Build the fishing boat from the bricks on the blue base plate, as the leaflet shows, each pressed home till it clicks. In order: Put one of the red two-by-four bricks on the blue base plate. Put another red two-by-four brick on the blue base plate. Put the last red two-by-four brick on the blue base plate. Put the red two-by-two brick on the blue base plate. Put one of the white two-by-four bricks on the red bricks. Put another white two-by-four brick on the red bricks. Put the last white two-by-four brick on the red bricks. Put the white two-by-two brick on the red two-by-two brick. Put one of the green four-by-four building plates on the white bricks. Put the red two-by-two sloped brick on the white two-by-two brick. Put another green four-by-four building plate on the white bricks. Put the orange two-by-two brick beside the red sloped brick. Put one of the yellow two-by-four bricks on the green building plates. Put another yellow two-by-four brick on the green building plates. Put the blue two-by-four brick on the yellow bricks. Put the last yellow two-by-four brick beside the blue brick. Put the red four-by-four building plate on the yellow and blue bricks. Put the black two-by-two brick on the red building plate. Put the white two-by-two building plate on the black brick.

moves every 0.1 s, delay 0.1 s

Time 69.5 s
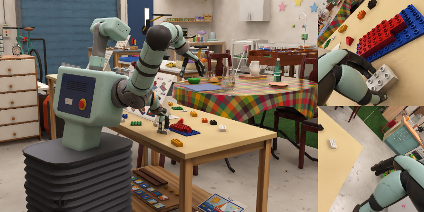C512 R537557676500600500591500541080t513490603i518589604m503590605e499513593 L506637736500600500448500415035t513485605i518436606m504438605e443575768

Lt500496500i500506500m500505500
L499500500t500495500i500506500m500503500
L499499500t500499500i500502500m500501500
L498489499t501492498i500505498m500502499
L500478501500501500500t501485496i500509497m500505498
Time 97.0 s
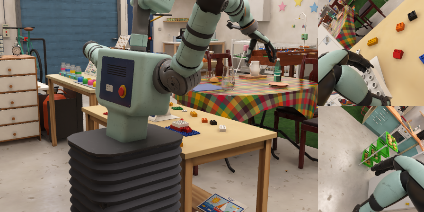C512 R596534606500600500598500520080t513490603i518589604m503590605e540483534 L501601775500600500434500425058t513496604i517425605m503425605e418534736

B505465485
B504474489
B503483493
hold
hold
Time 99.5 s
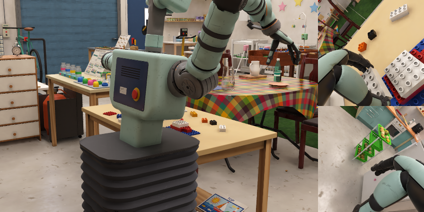C512 R608534587500600500599500515080t513490603i518589604m503590605e548483518 L523622760500600500418500443058t513496604i517425605m503425605e439547728

L500508496501501500500
L500509498
L500509498
L500508498
L500505498
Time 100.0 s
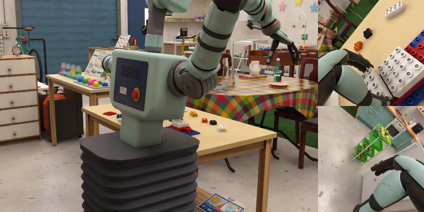C512 R608534587500600500599500515080t513490603i518589604m503590605e548483518 L523628759500600501417500445058t513496604i517425605m503425605e440551728

L500503498
hold
hold
L500498499
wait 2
L500498499
hold
L500499499501499500500
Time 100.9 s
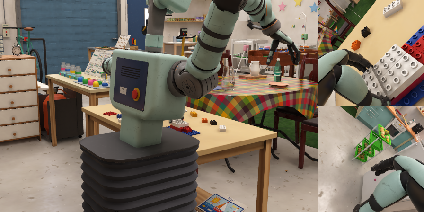C512 R608534587500600500599500515080t513490603i518589604m503590605e548483518 L524630758500600501417501445058t513496604i517425605m503425605e441552728

L500500499
L500501499
L499501499
L499501499
hold
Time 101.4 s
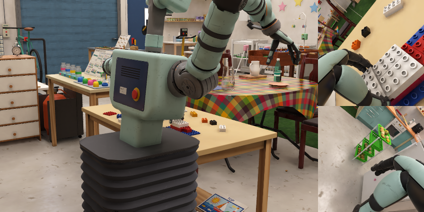C512 R608534587500600500599500515080t513490603i518589604m503590605e548483518 L524630758500600502417501444058t512496604i517425605m503425605e441553728

hold
L499499499
L499497499500500500500
L499497500
hold
L499498499
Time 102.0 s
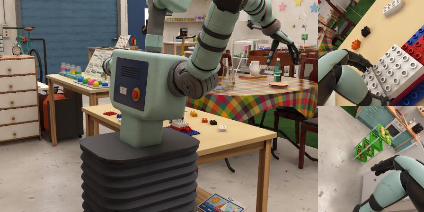C512 R608534587500600500599500515080t513490603i518589604m503590605e548483518 L524630759499600502417500444058t512496604i517425605m503425605e441553728

L499499498
L499501499
L500501499
L500501499
hold
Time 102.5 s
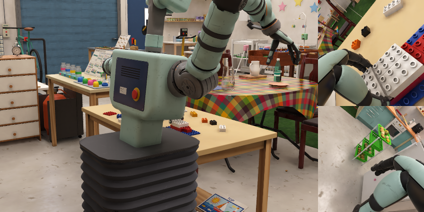C512 R608534587500600500599500515080t513490603i518589604m503590605e548483518 L523630759500600502417501444058t512496604i517425605m503425605e441553728

hold
L499503499t503474497i500517499m501508500
L499505499t504462492i500525497m501513499
L499506500t504459490i500527497m501514499
L499508500t504458489i499528496m500515498
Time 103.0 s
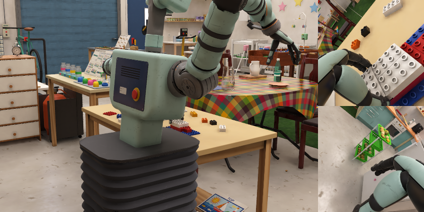C512 R608534587500600500599500515080t513490603i518589604m503590605e548483518 L524631758500600502417501444058t512495604i518426605m503425605e441554728

L499510500
L499510499
L499510500
hold
hold
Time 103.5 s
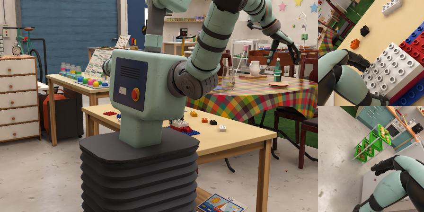C512 R608534586500600500599500515080t513490603i518589604m503590605e548483518 L524632758500600502417501444057t511495604i517426605m503425605e441555728

L499508500t502478498i500514500m501508500
L499506500t500499500i500500501m500500501
L499504500t500501500i500499500m500499500
L499501500t500501500i500499500m500499500
L499497500t500502500i500499500m500499500
L499495499t500502500i500498500m500497500
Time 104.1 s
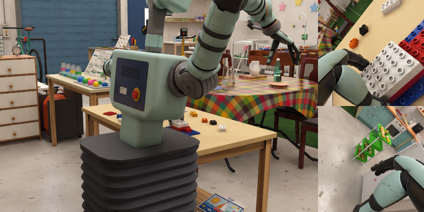C512 R608534587500600500599500515080t513490603i518589604m503590605e548483518 L524633759499600502417500444062t511498604i517423605m503423605e441555728

Lt501509500i500492500m500492500
L500496499t501511499i501489499m500488500
L500496499t501511499i501491499
L500495499t501506499m501495500
L501484499500499500500t501502500
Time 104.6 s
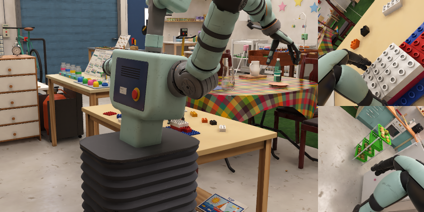C512 R608534587500600500599500515080t513490603i518589604m503590605e548483518 L524631758500600502417501444080t512510603i518411604m503411606e441554728

L505474498500496500500
L522477494499490500500t500499500
L540486490499485500500
L548494489500482500500
L550499490501481500500
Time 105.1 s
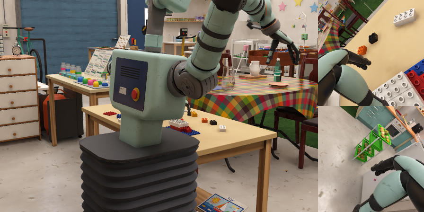C512 R608534587500600500599500515080t513490603i518589604m503590605e548483518 L536623756499600500428500430080t513510603i518411604m504411606e446556730

L551502491501481500500
L551503492500481499500
L550505494500481499500
L549508495501482500500
L549508494501482500500e565511480
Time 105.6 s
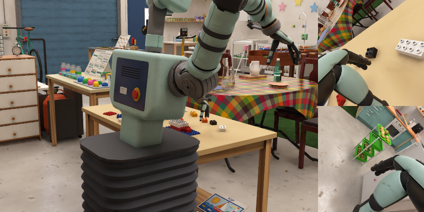C512 R608534587500600500599500515080t513490603i518589604m503590605e548483518 L564625753499600499458499409080t513510603i518411604m504411606e476572728

L548506492501482499500e564505475
L541506491501484499500
L530507492501488499500
L516505495501493499500
L504501498501498500500
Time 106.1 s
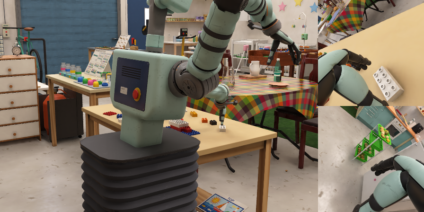C512 R609534587500600500599500515080t513490603i518589604m503590605e548483518 L586630749500600499485499401080t513510603i518411604m504411606e507575715

L498499500501500500500
L498499500
hold
hold
hold
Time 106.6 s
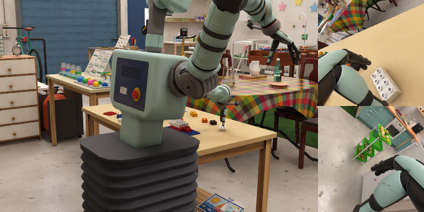C512 R608534587500600500599500515080t513490603i518589604m503590605e548483518 L586630749500600500486500401080t513510603i518411604m504411606e509575713

hold
hold
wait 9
L498499504500499500500
L497499508500498499500
L497499506
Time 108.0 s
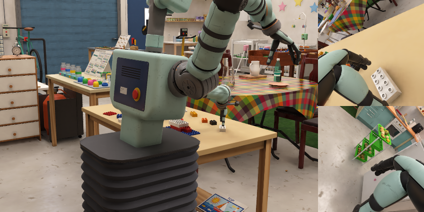C512 R608534587500600500599500515080t513490603i518589604m503590605e548483518 L586630750500600500486500401080t513510603i518411604m504411606e509575713

hold
hold
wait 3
L498499500
hold
hold
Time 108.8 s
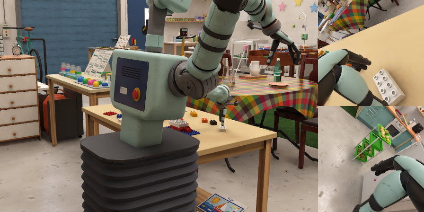C512 R608534587500600500599500515080t513490603i518589604m503590605e548483518 L585631752501600500488500401080t513510603i518411604m504411606e509575714

hold
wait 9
L500504499500500501500t500490502i500505501m500505500
L500509499
L500512499t500491501i500506500
L500512499t500495500i500505500m500504500
